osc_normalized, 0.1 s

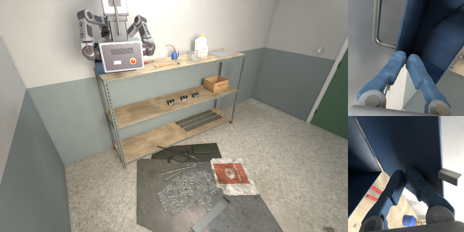R 544 -99 1439, 97 -2 -26, 26 0 97, 0. L 502 77 1499, 62 -1 -78, -78 1 -62, 2. Base. Camera -1413 103 1770, 79 -29 -53, -35 -94 -1

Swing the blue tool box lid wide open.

[0.051, -0.002, 0.034, 0.000, 0.000, 0.000, 0.99, -0.041, 0.016, -0.075, -0.031, 0.100, -0.008, 0.99, 0.000, 0.000, 0.000]
